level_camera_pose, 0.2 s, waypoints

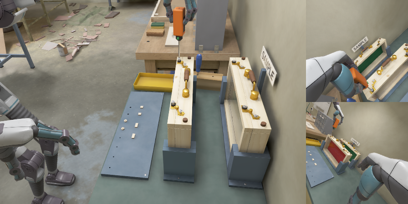R -282 437 359, 27 96 11, 90 -29 33, 119, tips 21 -14 152, 30 130 154, 6 130 155. L 83 339 966, -1 100 0, -93 -1 37, 36, tips 22 -30 153, 29 -86 154, 6 -86 154. Base. Camera 783, -4 62 79, 100 6 0
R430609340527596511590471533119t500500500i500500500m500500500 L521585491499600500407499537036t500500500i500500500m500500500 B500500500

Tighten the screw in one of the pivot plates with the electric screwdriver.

R429609340 L521587492499600500407499537021t504465488i500524493m501513496
